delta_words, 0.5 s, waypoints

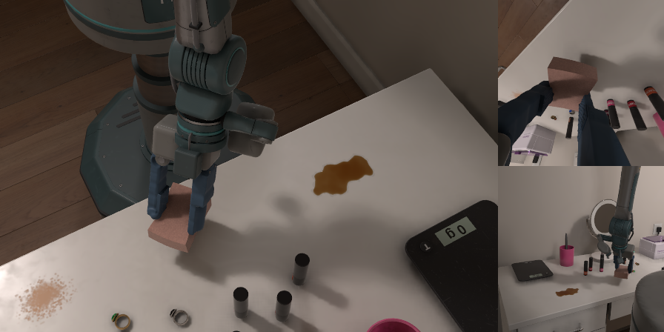R -77 852 416, -12 88 -46, 93 -6 -36, 43. Camera 927, 0 86 51, 100 0 0

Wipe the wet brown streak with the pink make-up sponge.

R right 67 up 1 away 30 ccw 22 close 1
